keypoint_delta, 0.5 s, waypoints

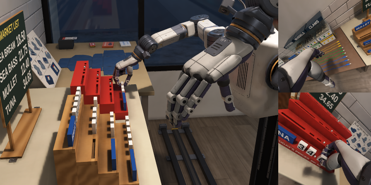R -84 553 1418, -11 99 -4, -99 -12 -12, 12, tips 15 33 124, 24 60 125, 6 60 126, -10 42 56, -22 42 51. L 112 255 519, 0 100 0, 95 0 31, 96, tips 15 12 123, 21 -106 124, 4 -106 125, -13 -107 122, -28 -104 102. Camera 620, 0 39 92, 100 1 0

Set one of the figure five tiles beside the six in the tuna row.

R517447425507502500486498497t500495500i500506500m500506500r500498508l501498506 L500500500
